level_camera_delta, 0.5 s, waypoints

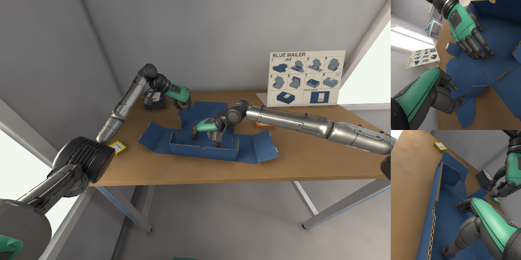R 31 405 394, 2 100 9, -84 -3 54, 96, tips 15 -15 121, 21 105 124, 4 107 125, -13 107 122, -28 104 102. L -65 328 548, 7 91 42, -99 1 13, 7, tips 15 -30 123, 16 -61 124, 6 -44 73, -10 -40 65, -21 -39 59. Base. Camera 419, -2 65 76, 100 3 0

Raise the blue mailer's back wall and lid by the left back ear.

R502523498499500501495t504509502m501493502r500499500l500500500 L501515503500500500505t499503501i500495501m500500502r500500500l500500501 B500500500
